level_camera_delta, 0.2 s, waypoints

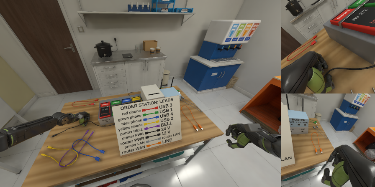R 392 430 202, -24 96 13, 49 1 87, 10, tips 18 29 107, 17 65 108, 6 44 74, -10 40 66, -21 39 59. L -411 635 429, 17 99 0, 2 0 -100, 9, tips 18 -30 106, 18 -63 107, 6 -43 74, -10 -40 66, -22 -39 60. Base. Head 4 39. Camera 630, 0 63 78, 100 0 0

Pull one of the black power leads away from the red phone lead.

R500500500500500500499t500500500i500500500m500500500r500501500l500500500 L500505498499500500494t500496501i500504501m500500500r500500500l501500500 B500500500
